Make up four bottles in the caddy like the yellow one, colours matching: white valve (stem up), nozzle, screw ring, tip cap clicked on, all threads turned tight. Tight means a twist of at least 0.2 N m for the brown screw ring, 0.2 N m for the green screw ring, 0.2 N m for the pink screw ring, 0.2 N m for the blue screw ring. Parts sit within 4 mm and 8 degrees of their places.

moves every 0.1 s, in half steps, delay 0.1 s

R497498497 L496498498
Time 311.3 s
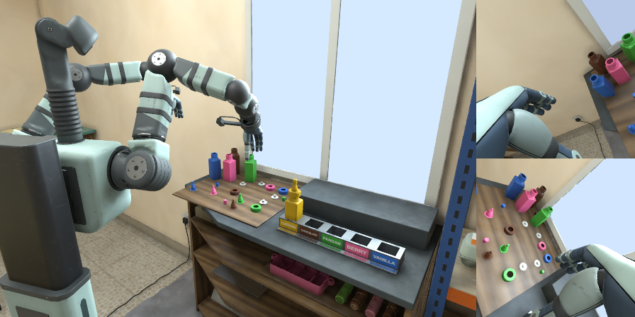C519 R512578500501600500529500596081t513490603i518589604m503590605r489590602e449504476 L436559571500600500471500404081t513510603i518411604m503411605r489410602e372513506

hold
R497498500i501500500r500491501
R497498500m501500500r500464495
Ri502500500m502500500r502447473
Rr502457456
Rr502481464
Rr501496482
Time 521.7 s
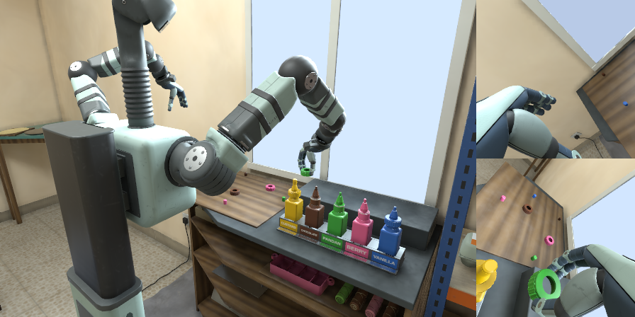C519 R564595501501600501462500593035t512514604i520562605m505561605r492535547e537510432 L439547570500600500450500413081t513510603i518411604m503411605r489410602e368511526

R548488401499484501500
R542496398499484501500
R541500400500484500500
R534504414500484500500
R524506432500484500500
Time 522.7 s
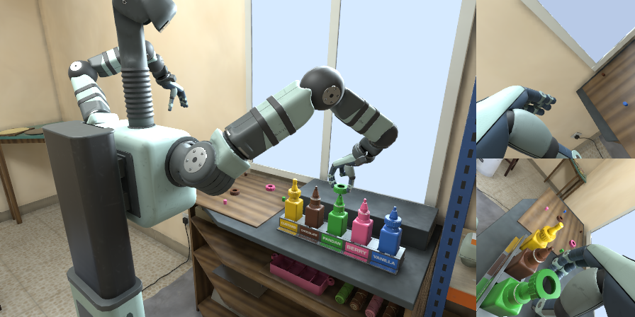C519 R579597468500600500440500580035t512514604i520562605m505561605r492535547e545516416 L440547570500600500450500413081t513510603i518411604m503411605r489410602e368511526

R497498500500500500500t500518496m500492498r500501499
R497500500
R497510500
R496520498
R496530498
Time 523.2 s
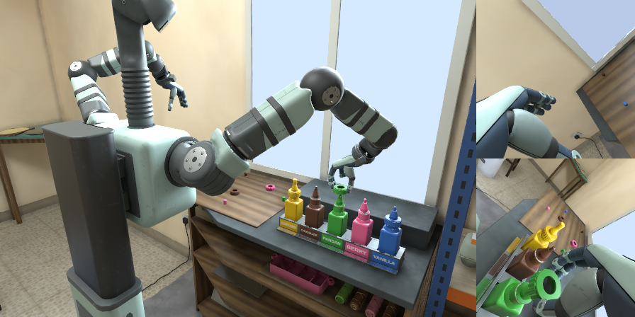C519 R578599468500600500440500580035t511514604i520562605m505561606r492536547e545517417 L440547570500600500450500413081t513510603i518411604m503411605r489410602e368511526

R499534499
R499534499
R499530499
R499524499
R499516499
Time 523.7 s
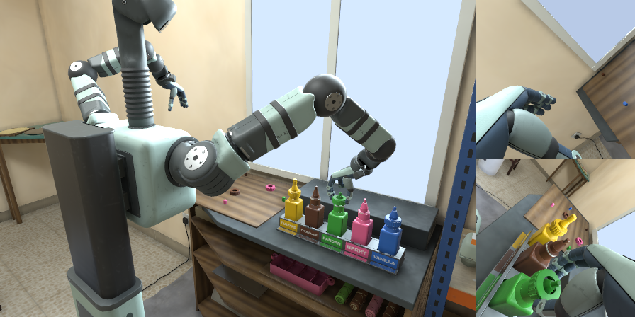C519 R579607468500600500440500580035t511514604i520562605m505561606r492536547e548521419 L440547570500600500450500413081t513510603i518411604m503411605r489410602e368511526

R496508498
hold
R499500499
hold
Rt503518496
R499500499500506500500
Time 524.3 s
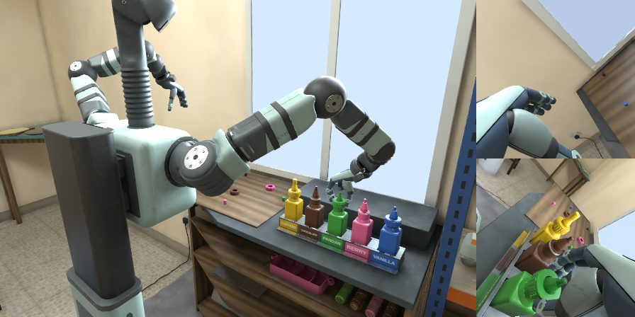C519 R578608468500600500440500580035t511514604i520562605m505561606r492536547e548521419 L440547570500600500450500413081t513510603i518411604m503411605r489410602e368511526

R499502499500528500500
R497502500500558500500
R499500499500586500500
R500502497500606500500
R500502497499614499500
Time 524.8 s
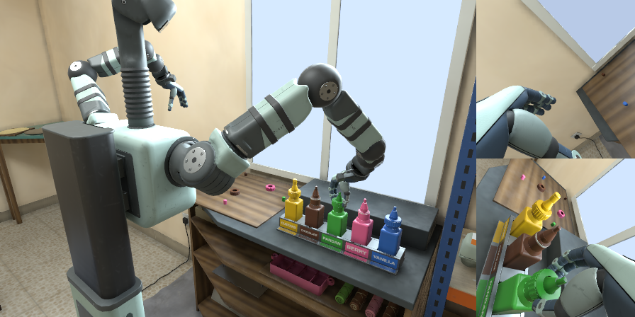C519 R579609468500600500495500600035t512514604i520562605m505561605r492536547e542511415 L439547570500600500450500413081t513510603i518411604m503411605r489410602e368511526

R499502496499616499500
R499502496500614500500e458460528
R499502499500612500500
R499502499500606500500
R497500497499602499500
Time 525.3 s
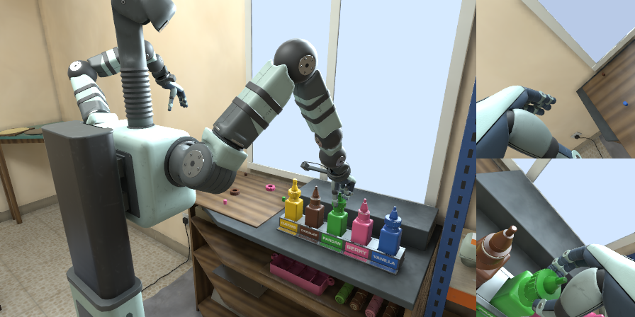C519 R579608467500600500583500556035t511514604i520562605m505561605r492536547e529501426 L439547570500600500450500413081t513510603i518411604m503411605r489410602e368511526

R497500500499604499500
R497502500500608500500
R497502500500610500500
R499502499500614500500
R499502499500616500500
